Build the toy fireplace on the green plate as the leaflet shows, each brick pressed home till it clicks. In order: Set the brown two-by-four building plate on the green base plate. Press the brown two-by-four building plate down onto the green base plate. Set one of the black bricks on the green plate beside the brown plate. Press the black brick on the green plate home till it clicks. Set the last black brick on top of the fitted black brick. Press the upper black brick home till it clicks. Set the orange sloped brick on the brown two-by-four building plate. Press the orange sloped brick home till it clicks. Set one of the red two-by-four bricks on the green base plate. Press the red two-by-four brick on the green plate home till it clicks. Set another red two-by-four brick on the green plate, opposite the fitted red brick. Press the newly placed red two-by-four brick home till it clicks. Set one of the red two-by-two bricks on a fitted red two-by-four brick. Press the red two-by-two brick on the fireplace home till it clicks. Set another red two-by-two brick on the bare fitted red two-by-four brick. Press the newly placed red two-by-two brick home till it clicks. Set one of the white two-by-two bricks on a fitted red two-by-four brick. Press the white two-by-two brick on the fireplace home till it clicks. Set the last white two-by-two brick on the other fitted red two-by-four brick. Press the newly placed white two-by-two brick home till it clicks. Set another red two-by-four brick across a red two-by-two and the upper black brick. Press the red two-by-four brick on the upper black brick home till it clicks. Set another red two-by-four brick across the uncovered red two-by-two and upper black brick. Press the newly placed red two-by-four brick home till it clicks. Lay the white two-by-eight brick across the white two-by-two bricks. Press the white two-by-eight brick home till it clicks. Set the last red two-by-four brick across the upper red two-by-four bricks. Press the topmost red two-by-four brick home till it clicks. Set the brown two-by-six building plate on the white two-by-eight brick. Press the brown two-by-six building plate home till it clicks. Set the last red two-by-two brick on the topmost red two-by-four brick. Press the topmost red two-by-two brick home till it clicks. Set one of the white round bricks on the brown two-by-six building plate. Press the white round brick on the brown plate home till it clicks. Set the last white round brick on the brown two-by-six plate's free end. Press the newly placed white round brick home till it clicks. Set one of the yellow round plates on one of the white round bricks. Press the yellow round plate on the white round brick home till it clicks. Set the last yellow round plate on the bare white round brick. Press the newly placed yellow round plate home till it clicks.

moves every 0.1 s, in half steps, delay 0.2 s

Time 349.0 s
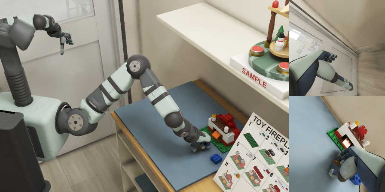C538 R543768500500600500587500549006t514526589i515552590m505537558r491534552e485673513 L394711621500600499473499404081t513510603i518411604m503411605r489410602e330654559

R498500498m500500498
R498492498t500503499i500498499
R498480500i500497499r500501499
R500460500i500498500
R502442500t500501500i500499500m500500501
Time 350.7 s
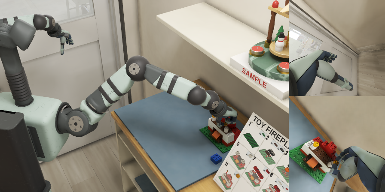C538 R568741505500600500588500548005t514527590i515552591m505537557r491535551e485671507 L394711621500600499473499404081t513510603i518411604m503411605r489410602e330654559

hold
hold
R496504496
R496508494
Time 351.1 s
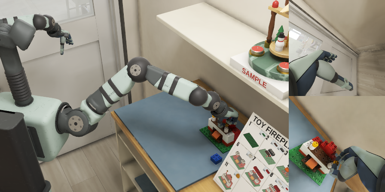C538 R568742505500600500588500548005t514527590i515552591m505537557r491535551e486672506 L394711621500600499473499404081t513510603i518411604m503411605r489410602e330654559

R498508496
R500504498
R500502498
R500502498
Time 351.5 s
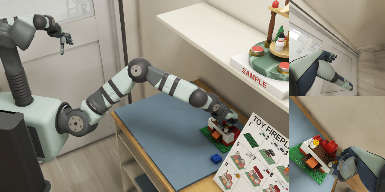C538 R569744505500600500588500548005t514527590i515552591m505537557r491535551e486672506 L394711621500600499473499404081t513510603i518411604m503411605r489410602e330654559

R498502498
R496502498
hold
hold
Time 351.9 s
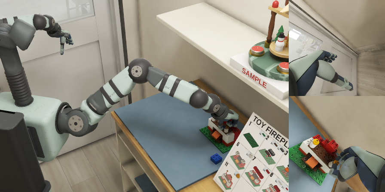C538 R569744505500600500588500548005t514527590i515552591m505537557r491535551e487673506 L394711621500600499473499404081t513510603i518411604m503411605r489410602e330654559

hold
Ri500499500
Rt500500501i500499500
Rt500499500i500501500
R498498498
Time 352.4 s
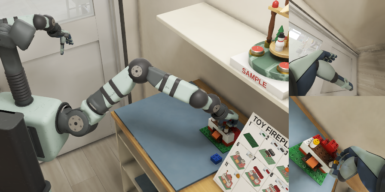C538 R569744505500600500588500548005t514527590i515552591m505537557r491535551e487673506 L394711621500600499473499404081t513510603i518411604m503411605r489410602e330654559

Rt500498500i500502500
Rt500498500
Rt499495500i499505500
Rm500500503r500500502
Rt500496500m500500504r500499504
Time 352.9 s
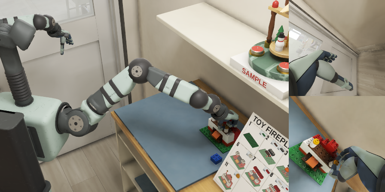C538 R569745505500600500588500548008t514525590i515554591m505537557r491535551e487673506 L394711621500600499473499404081t513510603i518411604m503411605r489410602e330654559

Rm500500504
R496494500i500501501m500500503
R496486500r500500501
R502480500
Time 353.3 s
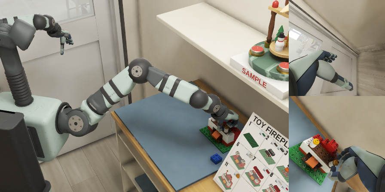C538 R569744505500600500588500548014t514520590i514558591m505537561r491534554e487673506 L394711621500600499473499404081t513510603i518411604m503411605r489410602e330654559

R510476504
R516480508
R518490508
R512502506
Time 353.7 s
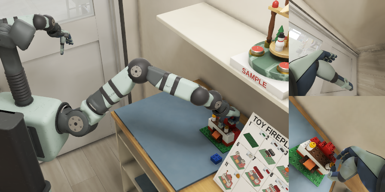C538 R570740505500600500588500548015t514520590i514559592m505537562r491534555e486672505 L394711621500600499473499404081t513510603i518411604m503411605r489410602e330654559

R504508504
R498512500
R496518498
R496520498
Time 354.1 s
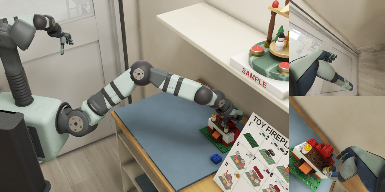C538 R573741507500600501588499548015t514520590i514559592m505537562r491534555e488674504 L394711621500600499473499404081t513510603i518411604m503411605r489410602e330654559

R498518498t500499502
R500510498
R500496498500500502500
R500480498t501498503
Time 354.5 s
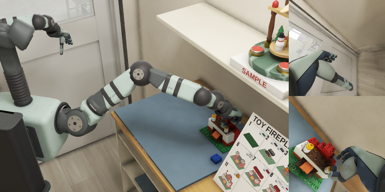C538 R573743507501600500588499548013t513522588i514559592m505537562r491534555e489675505 L393711621500600499473499404081t513510603i518411604m503411605r489410602e330654559

R498462496
R494460498
R492478498t500500499
hold
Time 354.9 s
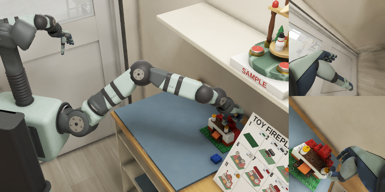C538 R573738507500600500588500548015t514520591i514559592m505537562r491534555e488673504 L395711621500600499473499404081t513510603i518411604m503411605r489410602e330654559

hold
hold
R498498498
R496498498
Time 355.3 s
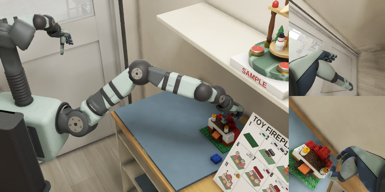C538 R573737507500600500588500548015t514520590i514559592m505537562r491534555e487673503 L394711621500600499473499404081t513510603i518411604m503411605r489410602e330654559

R496508498
R498518500
R500520500
R498518498
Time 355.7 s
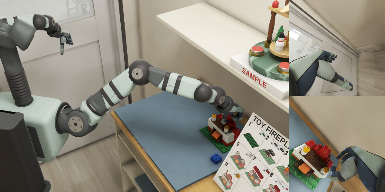C538 R573738507500600500588500548015t514520590i514559592m505537562r491534555e487673503 L394711621500600499473499404081t513510603i518411604m503411605r489410602e330654559

R498520498
R498522498
R496516498
hold
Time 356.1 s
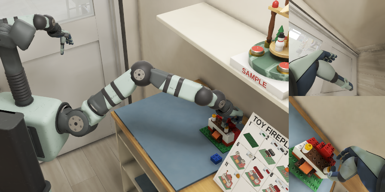C538 R573742507500600500588500548015t514520590i514559592m505537562r491534555e488674504 L394711621500600499473499404081t513510603i518411604m503411605r489410602e330654559

R500502498
R500486498t501498503
R500468498t501498503
R496456498
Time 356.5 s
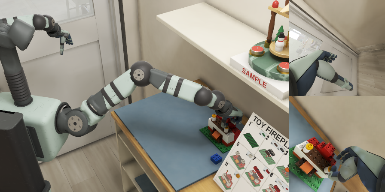C538 R573742507500600500588500548014t514521589i514559592m505537562r491534555e489675504 L394711621500600499473499404081t513510603i518411604m503411605r489410602e330654559

R492468498t499500500
Rt500501499
hold
hold
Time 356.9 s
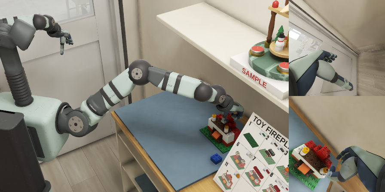C538 R573736507500600500588500548016t514519591i514559592m505537562r491534555e487672503 L394711621500600499473499404081t513510603i518411604m503411605r489410602e330654559

hold
hold
R484490492500504500500t499497500i499503500
R470484484500510500500t499493500i499507499
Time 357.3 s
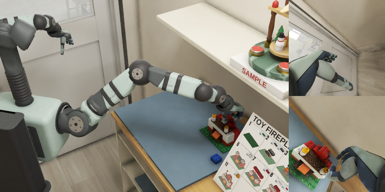C538 R573737507500600500588500548015t514520590i514559592m505537562r491534555e487672503 L394711621500600499473499404081t513510603i518411604m503411605r489410602e330654559

R448474472500518498500t498490501i499510500
R428468461500528498500t499489503i499511503
R412462453502534500500t499488507i499511507e434454549
R406458447502536500500t500488510i500511510
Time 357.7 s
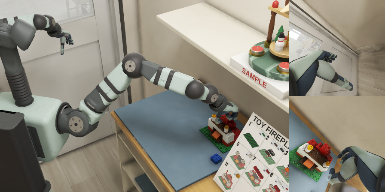C538 R565733502500600500592500539026t513513591i513567592m505537562r491534555e482667507 L394711621500600499473499404081t513510603i518411604m503411605r489410602e330654559

R404460447500538500500t501489511i500511510
R406464449500536500500t503489507i501510506
R410468451500534500500t501492502i501508501
R420474455500532502500t499494499
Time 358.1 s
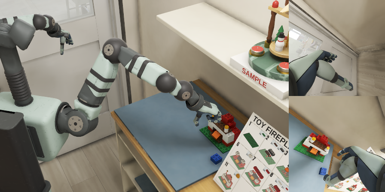C538 R545725491501600500599499512050t513498603i512583604m505537562r491534555e466658517 L394711621500600499473499404081t513510603i518411604m503411605r489410602e330654559

R442484467500524502500
R464492480500514502500i500501500
R484498490
R494500496500502500500
